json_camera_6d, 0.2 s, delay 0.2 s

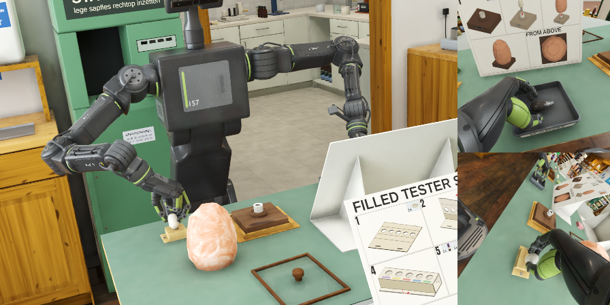R -151 171 1464, 10 94 33, 98 -15 12, 18, tips 16 30 124, 23 62 125, 5 65 125, -10 40 61, -21 40 55. L 371 71 1674, -34 94 8, -46 -24 86, 35, tips 14 -22 124, 24 -73 125, 7 -72 125, -10 -43 58, -22 -41 53. Base. Camera 676, -10 -94 -32
{"right": {"position": [-0.151, 0.171, 1.464], "rotation": [-0.166, -0.307, 0.937, 0.981, -0.149, 0.125], "gripper": 0.018, "thumb": [0.016, 0.030, 0.124], "index": [0.023, 0.062, 0.125], "middle": [0.005, 0.065, 0.125], "ring": [-0.010, 0.040, 0.061], "little": [-0.021, 0.040, 0.055]}, "left": {"position": [0.371, 0.071, 1.674], "rotation": [-0.820, -0.256, -0.512, -0.459, -0.241, 0.855], "gripper": 0.035, "thumb": [0.014, -0.022, 0.124], "index": [0.024, -0.073, 0.125], "middle": [0.007, -0.072, 0.125], "ring": [-0.010, -0.043, 0.058], "little": [-0.022, -0.041, 0.053]}, "base": [0.000, 0.000, 0.000]}

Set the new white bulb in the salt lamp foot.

{"right": {"position": [-0.152, 0.160, 1.461], "rotation": [-0.165, -0.307, 0.937, 0.981, -0.148, 0.125], "gripper": 0.003, "thumb": [0.017, 0.046, 0.119], "index": [0.022, 0.055, 0.122], "middle": [0.005, 0.055, 0.121], "ring": [-0.010, 0.040, 0.058], "little": [-0.021, 0.041, 0.052]}, "left": {"position": [0.371, 0.062, 1.671], "rotation": [-0.820, -0.256, -0.512, -0.459, -0.241, 0.855], "gripper": 0.040, "thumb": [0.015, -0.019, 0.124], "index": [0.023, -0.074, 0.125], "middle": [0.007, -0.074, 0.125], "ring": [-0.010, -0.041, 0.063], "little": [-0.022, -0.040, 0.058]}, "base": [0.000, 0.000, 0.000]}
